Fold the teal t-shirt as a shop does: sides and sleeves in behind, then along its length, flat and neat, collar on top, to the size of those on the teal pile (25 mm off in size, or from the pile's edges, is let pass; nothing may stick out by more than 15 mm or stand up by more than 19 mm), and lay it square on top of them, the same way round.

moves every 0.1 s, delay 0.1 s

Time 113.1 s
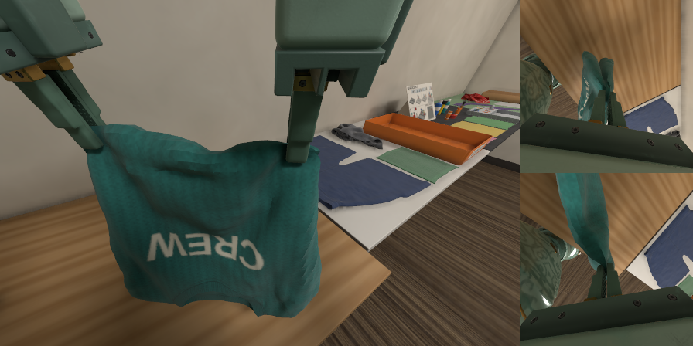C534 R509523293502598520512480597005e576492280 L452523300503598519512481597006e388499266 E500534

hold
hold
hold
hold
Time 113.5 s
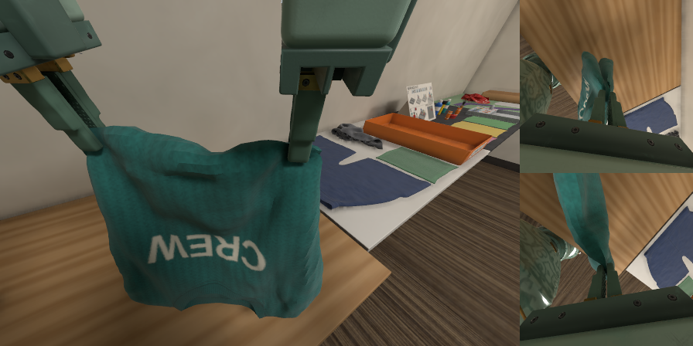C534 R510523293502598520511480597005e577492280 L452523300502598520511480597006e389499266 E500534

hold
hold
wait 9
B499502502
B496506507
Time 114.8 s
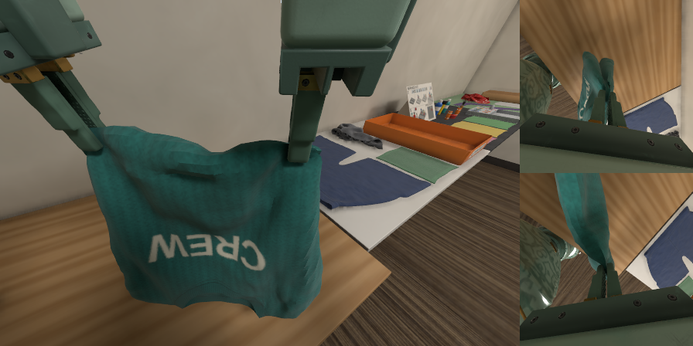C534 R510523293502598520511480597005e577492280 L452523300502598520511480597006e389499266 E500534

B492512513
B489517519
B486521524
B483525529
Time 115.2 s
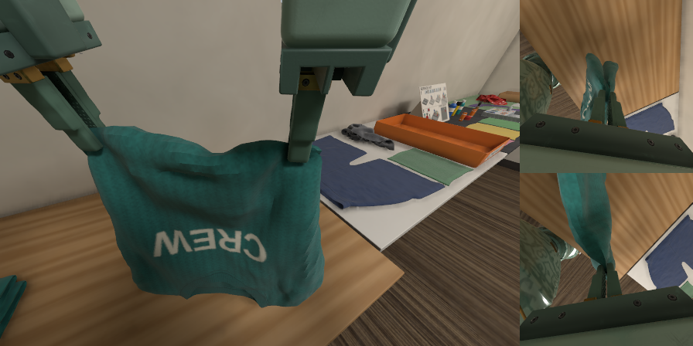C534 R510523293502598520511480597005e578492280 L452523300502598520511480597006e390499267 E500534

L500499499 B480529533
B478533537
B476536541
B474538543
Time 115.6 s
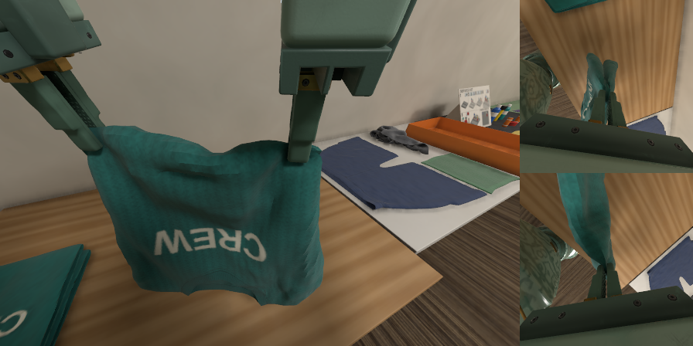C534 R510523293502598520511480597005e580492280 L452523300502598520511480597006e391499268 E500534

B472540545
B471542548
B471542549
B470543549
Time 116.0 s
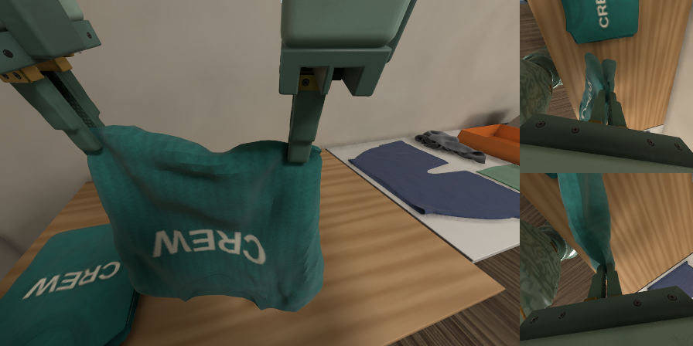C534 R510523293502598520511480597005e580492280 L452523300502598520511480597006e392499269 E500534

B470543548
B471542548
B472540546
B473539545
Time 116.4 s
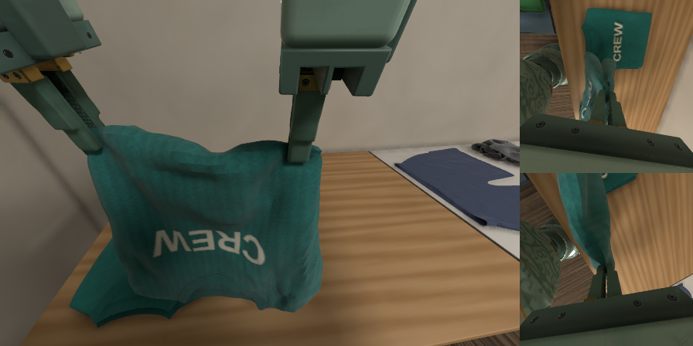C534 R510523293502598520511480597005e581492280 L452523300503598520511480597006e392499269 E500534

B476536541
B478533538
B480529534
B483525529
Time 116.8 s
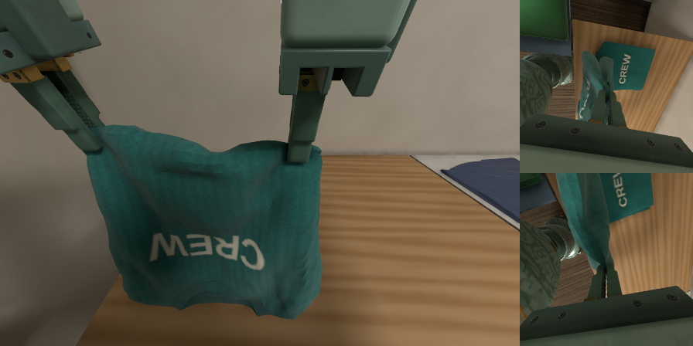C534 R510523293502598520511480597005e579492280 L452523300503598520511480597006e391499268 E500534

B486522524
B488518519
B492512514
B495507508
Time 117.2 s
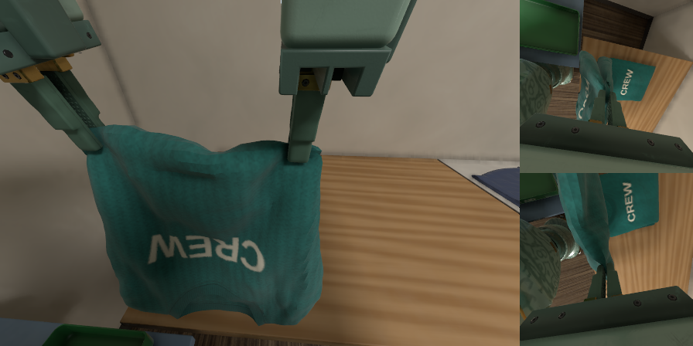C534 R510523293502598520511480597005e578492280 L452523300503598520511480597006e390499267 E500534

hold
hold
hold
hold
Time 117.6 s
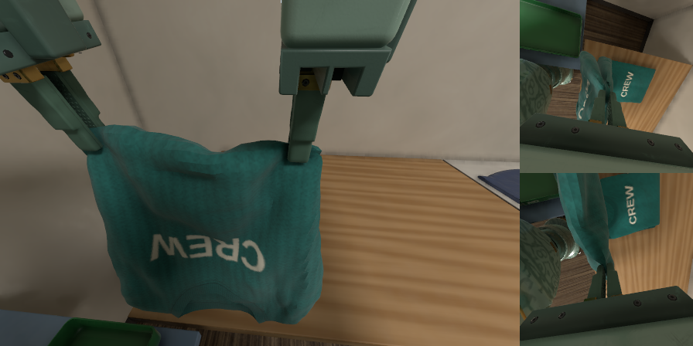C534 R510523293502598520511480597005e576492280 L452523300502598520511480597006e388499265 E500534

hold
E500501
E505513
E516537
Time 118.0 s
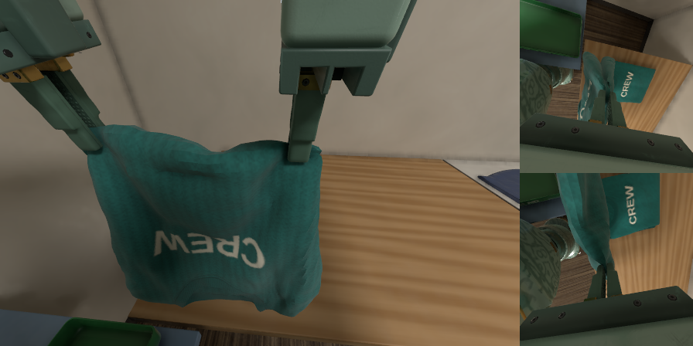C535 R510523293502598520511480597005e577492280 L452523300502598520511480597006e389499266 E500535

E527563
E533576
E528565
hold
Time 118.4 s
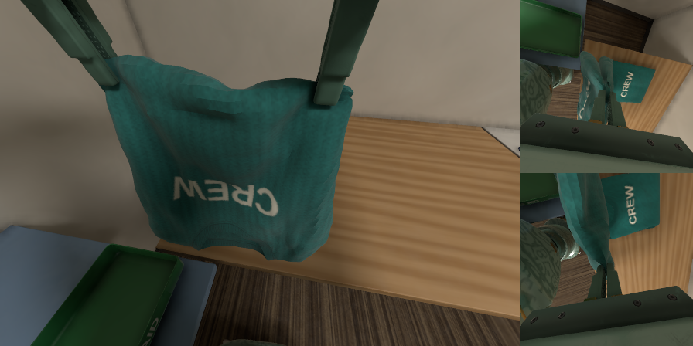C549 R516518294504598520521480596005e582487274 L460518306504598519522480596006e393494279 E506549

hold
hold
hold
hold
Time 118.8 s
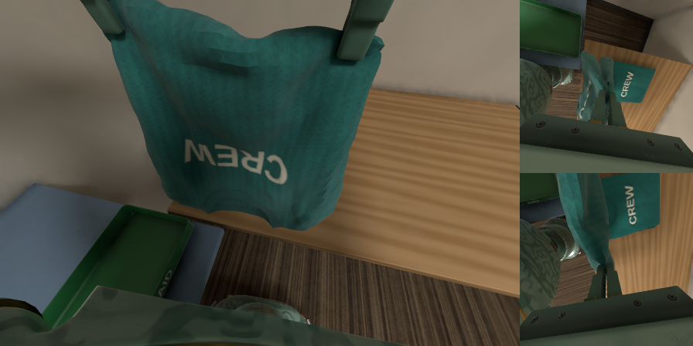C554 R519517294505598519525480595005e583485272 L463517309505598519526480595006e395492285 E509554

hold
hold
hold
hold
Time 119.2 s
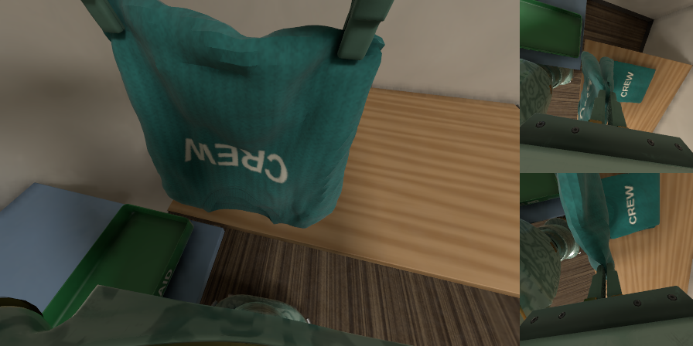C554 R519517294505598519525480595005e583485272 L463517309505598519526480595006e395492285 E509554

hold
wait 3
B501499499
B502496496
B505492491
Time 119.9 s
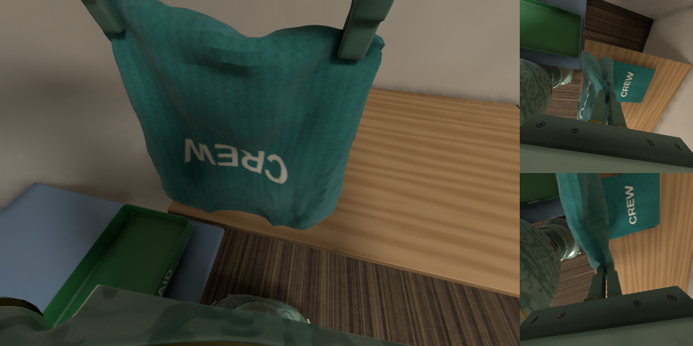C554 R519516294505598519525480595005e584485272 L463517309505598519526480595006e395492285 E509554

B508487485
B511482480
B513477476
B516473471
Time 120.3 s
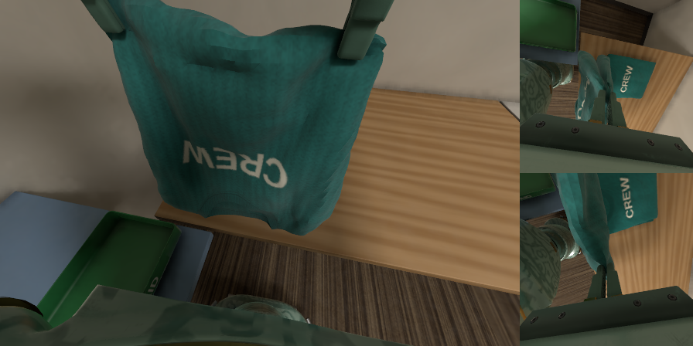C554 R519517294505598519525480595005e584485272 L463517309505598519526480595006e395492285 E509554

B518469467
B519466463
B521462460
B522460457
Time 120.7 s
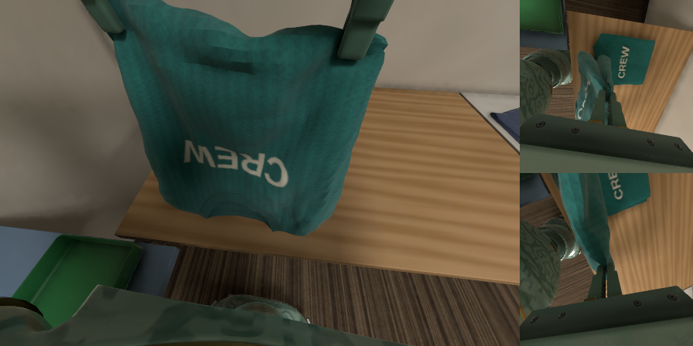C554 R519517294505598519525480595005e584485272 L463517309505598519526480595006e396492285 E509554

B523459455
B524457453
B525456453
B525456453
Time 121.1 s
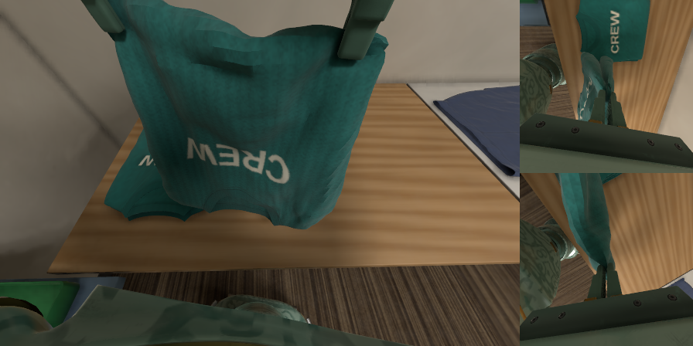C554 R519516294505598519525480595005e584485272 L463517309505598519525480595006e395492285 E509554

B525456453
B524457454
B523458455
B522460457
